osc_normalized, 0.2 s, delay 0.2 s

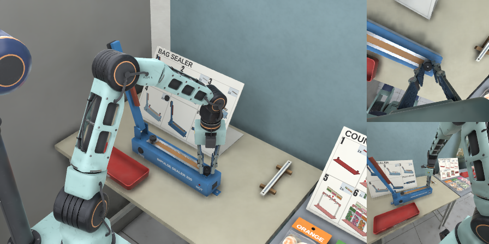R 493 -77 94, -1 1 -100, 62 -78 -1, 24. Base. Camera -425 -657 1143, 63 47 -62, 61 -80 1

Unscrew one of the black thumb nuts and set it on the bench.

[0.001, -0.001, 0.003, 0.009, -0.006, 0.694, 0.79, 0.000, 0.000, 0.000]
